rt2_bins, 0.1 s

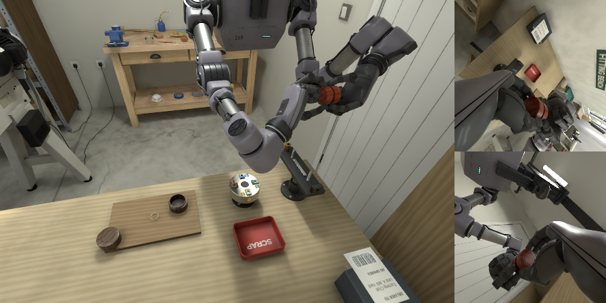R 592 -17 350, -3 100 3, -60 -4 80, 36, tips 15 22 124, 23 73 125, 5 72 125, -12 43 55, -28 41 50. L 592 17 349, 0 -100 0, -39 0 92, 39, tips 15 -18 125, 23 -72 126, 5 -71 126, -11 -40 66, -27 -38 59. Base. Camera 1016 -390 600, -73 22 -65, 28 96 2

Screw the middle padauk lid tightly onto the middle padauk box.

0 129 128 128 127 154 126 200 128 128 128 128 128 128 128 128 128 128 128 128 128 128 128 128 128 129 128 100 128 192 129 116 126 127 133 127 128 131 127 128 128 128 128 128 127 128 128 128
